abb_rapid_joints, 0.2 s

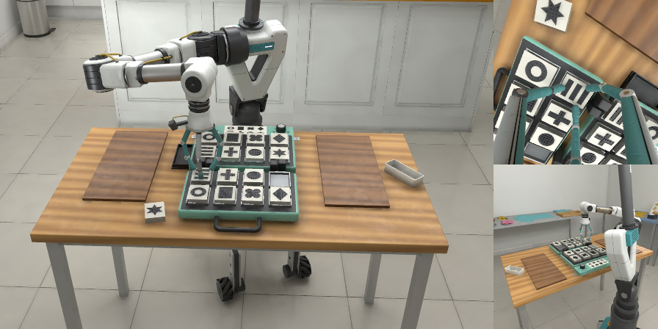R joints 110 74 -84 126 99 -99 -103, 507 -345 75, 0 0 -100, -92 40 0, 49, tips 0 -32 200, 26 15 199, -26 15 199. Torso joints 198. Base. Camera 1865 -729 976, -79 31 -53, 36 93 0
MoveAbsJ [109.5,73.8,-84.4,126.4,99.2,-99.4,-102.9], vmax, fine, tool0;
g_MoveTo 48.9;
Set_thumb [0.0,-32.2,199.6];
Set_index [26.2,15.0,199.2];
Set_middle [-26.1,14.9,199.2];
Set_torso [198.4];
Set_base [0.0,0.0,0.0];

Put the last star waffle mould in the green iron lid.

MoveAbsJ [109.6,73.7,-84.3,126.2,99.3,-99.5,-103.0], vmax, fine, tool0;
g_MoveTo 52.0;
Set_thumb [0.0,-33.0,199.8];
Set_index [27.6,15.8,199.4];
Set_middle [-27.4,15.8,199.5];
